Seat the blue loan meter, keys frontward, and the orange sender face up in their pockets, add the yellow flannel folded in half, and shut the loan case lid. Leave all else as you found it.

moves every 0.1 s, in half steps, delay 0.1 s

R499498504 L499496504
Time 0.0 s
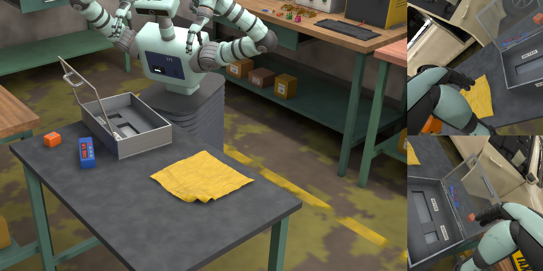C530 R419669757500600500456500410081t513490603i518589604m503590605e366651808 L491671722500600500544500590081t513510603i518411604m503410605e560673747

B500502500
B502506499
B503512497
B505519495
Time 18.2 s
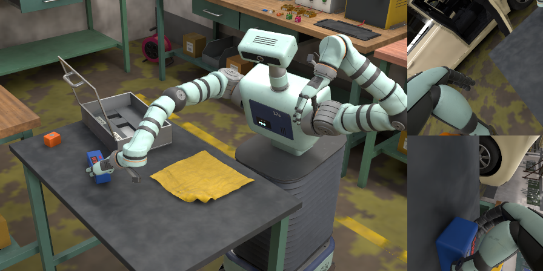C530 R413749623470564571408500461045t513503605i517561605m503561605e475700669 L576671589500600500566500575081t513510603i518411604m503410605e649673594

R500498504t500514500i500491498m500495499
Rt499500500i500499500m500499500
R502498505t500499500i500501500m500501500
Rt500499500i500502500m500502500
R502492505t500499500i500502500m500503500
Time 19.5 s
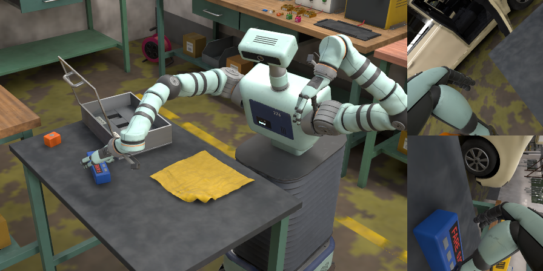C530 R412741626473574562408500461081t513490603i518585606m503586605e468690678 L576671589500600500567500575081t513510603i518411604m503410605e649672595

R491488533467502485500t500503501
R491490533467502487500
R494490532467500487500
R494490530469500485500
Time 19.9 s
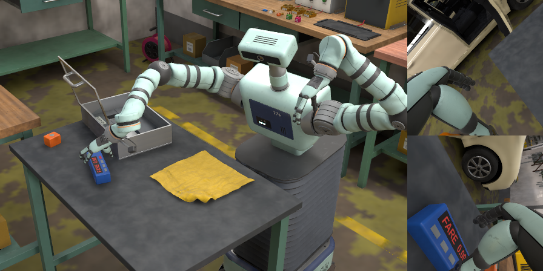C530 R410739632482589541408499461079t513492604i517583606m503586605e459685695 L575671589500600500567500575081t513510603i518411604m503410605e649673595

R493490527473500487500
R494492521480500492500
R496496516487502495500
R499496508493500497500
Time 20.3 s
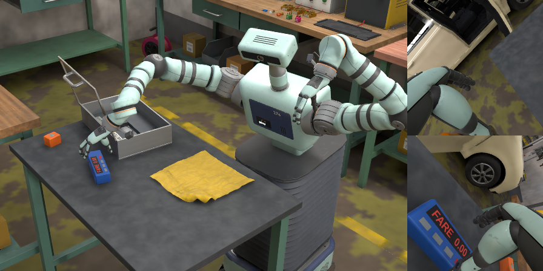C530 R409738636490597522408499461079t513493604i517583606m503586605e454685709 L575671589500600500567500575081t513510603i518411604m503410605e649672595

hold
hold
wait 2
R502496501
R503498499
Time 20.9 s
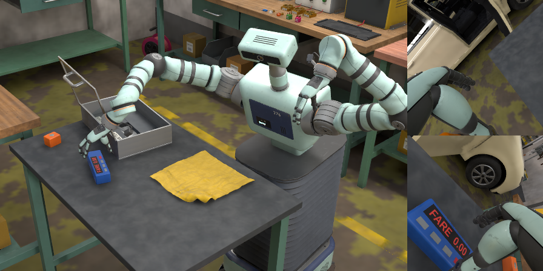C530 R409738637491598519408499461079t513493604i517583606m503586605e453685711 L575671589500600500567500575081t513510603i518411604m503410605e649672595

hold
hold
hold
R503504503t500505500i500500499m500494500
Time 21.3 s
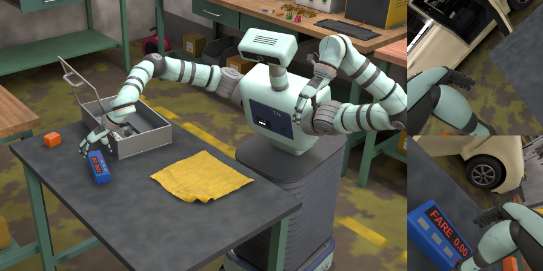C530 R409738637491598519408499461079t513493604i517583606m503586605e453685710 L575671589500600500567500575081t513510603i518411604m503410605e649672595

R503512503i500500499
R502522501501502498500t500505500i500501499m500494500
R502530501t500504500m500495501
R501532503t500505500m500495500
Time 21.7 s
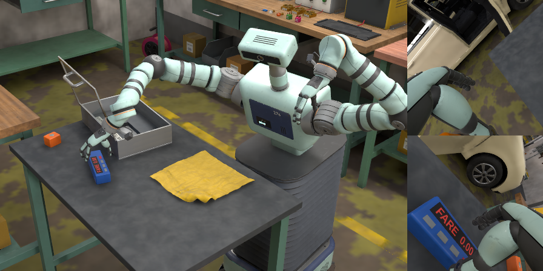C530 R409742637492598520408500462068t513499605i517579607m503580605e453686710 L575671589500600500566500575081t513510603i518411604m503410605e649672595

R501530503i501504498m500495500
R501520503t500504500i501508498m500495500
R503512503t500504500m500495500
Rt500504500i500506498m500495500
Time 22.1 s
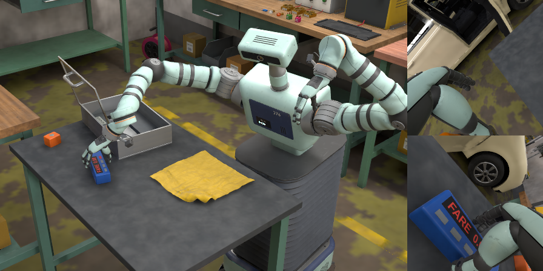C530 R409749637492598520408500462062t513504605i518585606m503573605e452690709 L575671589500600500567500575081t513510603i518411604m503410605e649672595

R501500503t500504500m500495500
Rt500504500m501500500
Rt500504500m500501500
Rt500504500
hold
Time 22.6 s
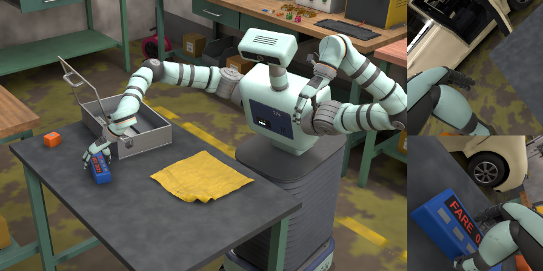C530 R409749637492598520408500462058t513509605i518587605m503572605e452690709 L575671589500600500567500575081t513510603i518411604m503410605e649672595

Rt500508499i500492502m500496499
Rt501518498i500484503m500493499
Rt501526494i499479502m500489498
Rt501523495
Rt501523494i500488499m501484497
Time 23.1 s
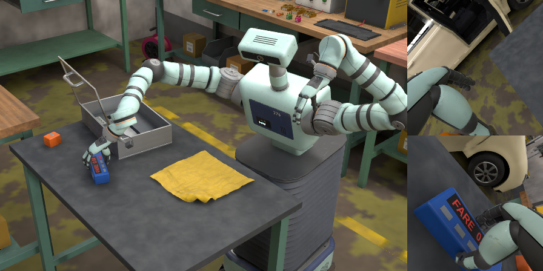C530 R409749637492598520408500462046t514514604i517573607m503572605e452690709 L575671589500600500566500575081t513510603i518411604m503410605e649672595

hold
hold
R502494501
R502490501
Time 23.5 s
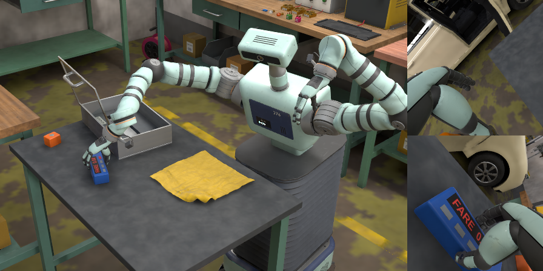C530 R409749637492598520408500462045t514514604i518572607m503572605e452690709 L575671589500600500567500575081t513510603i518411604m503410605e649672595

R502478501
R504468501
R511456494
R521448480
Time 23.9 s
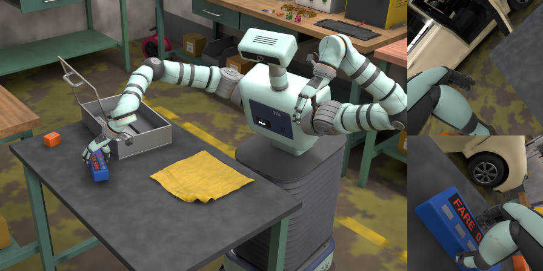C530 R409746637492598520408500462045t514514604i518572607m504572605e453688710 L575671589500600500566500575081t513510603i518411604m503410605e649672595

R538450466500504500500
R553454454500506500500t499524494i499490500
R567456447500510500500
R580458446500512500500
